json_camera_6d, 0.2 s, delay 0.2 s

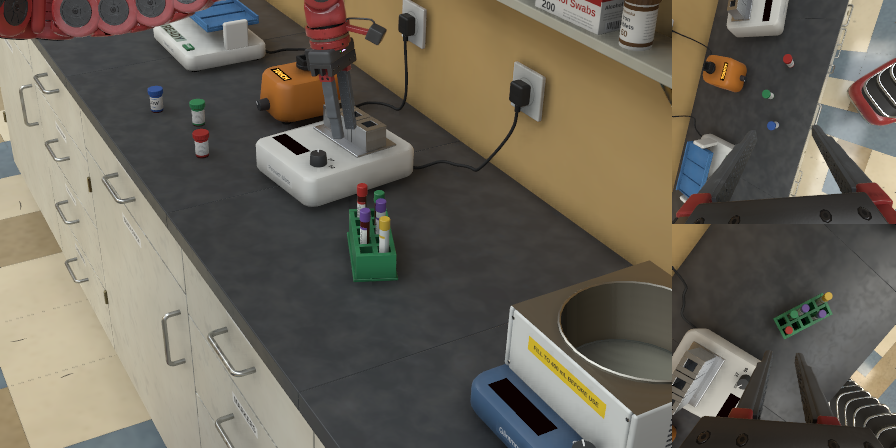R 13 -159 1682, 15 90 42, -49 44 -76, 32. L -467 -427 1999, 43 77 47, -62 63 -47, 80. Camera 929, -1 -86 -51
{"right": {"position": [0.013, -0.159, 1.682], "rotation": [0.860, 0.086, -0.503, -0.486, 0.437, -0.757], "gripper": 0.032}, "left": {"position": [-0.467, -0.427, 1.999], "rotation": [0.657, 0.088, -0.748, -0.620, 0.628, -0.471], "gripper": 0.080}}

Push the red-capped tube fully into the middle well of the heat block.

{"right": {"position": [0.021, -0.128, 1.681], "rotation": [0.933, -0.112, -0.342, -0.254, 0.469, -0.846], "gripper": 0.032}, "left": {"position": [-0.467, -0.427, 1.999], "rotation": [0.657, 0.089, -0.749, -0.621, 0.627, -0.470], "gripper": 0.080}}
